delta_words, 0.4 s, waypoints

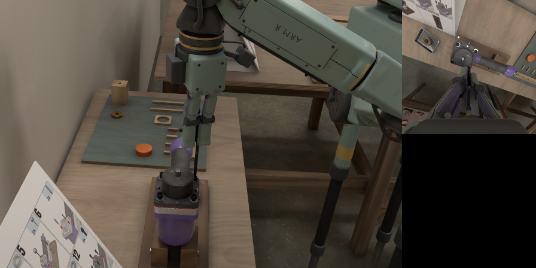R 16 404 657, 0 100 0, -35 0 94, 4. Camera 666, 3 52 85, 100 -6 0

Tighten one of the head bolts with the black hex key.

R right 3 near 3 ccw 53 close 4
